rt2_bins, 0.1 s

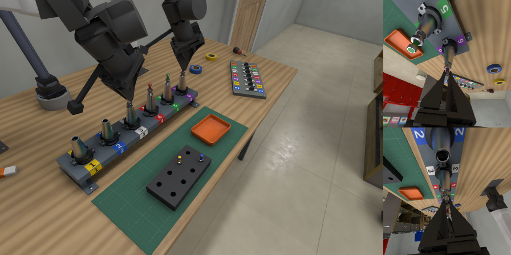R 339 34 151, -4 56 -83, -100 -7 0, 10. L 356 272 153, 32 30 -90, -68 73 0, 9. Camera 686 -269 472, -32 65 -69, 85 52 9

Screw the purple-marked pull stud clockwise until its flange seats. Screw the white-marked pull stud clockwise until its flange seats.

0 128 128 128 127 128 86 255 128 128 128 128 128 84 255
